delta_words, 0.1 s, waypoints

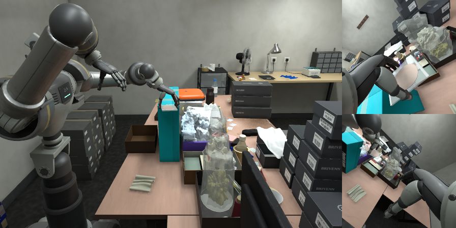R -237 230 884, 0 100 0, 100 0 -2, 81, tips 13 -10 103, 18 89 104, 3 90 105, -11 90 102, -24 88 86. L -18 379 1079, 0 100 0, -99 0 -13, 73, tips 12 3 104, 18 -82 106, 3 -82 105, -10 -77 102, -23 -79 90. Camera 773, -1 36 93, 100 2 0

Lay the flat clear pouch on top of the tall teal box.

R right 0 L up 27 away 71 cw 4 close 1t500498500i500502501m500499500r500500500l500499500
